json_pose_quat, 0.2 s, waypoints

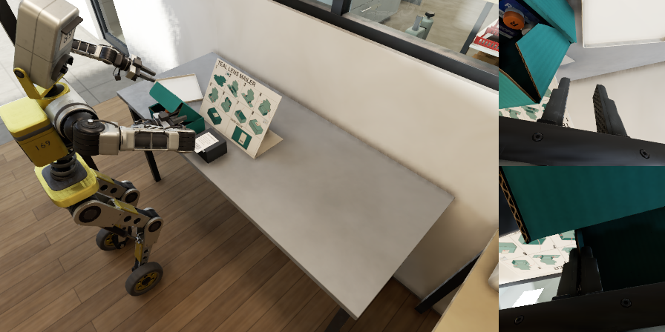R 460 -58 900, 99 -7 -14, 7 100 4, 2. L 480 211 974, 70 -31 -64, 57 78 25, 30. Base. Camera -65 -1068 1791, 45 49 -74, 74 -67 0
{"right": {"position": [0.460, -0.058, 0.900], "rotation": [0.657, 0.041, 0.752, -0.009], "gripper": 0.002}, "left": {"position": [0.480, 0.211, 0.974], "rotation": [0.421, 0.329, 0.845, -0.018], "gripper": 0.030}, "base": [0.000, 0.000, 0.000]}

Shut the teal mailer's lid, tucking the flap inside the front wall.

{"right": {"rotation": [0.657, 0.042, 0.753, -0.010], "gripper": 0.000}, "left": {"position": [0.480, 0.207, 0.990], "rotation": [0.363, 0.393, 0.844, -0.021]}}
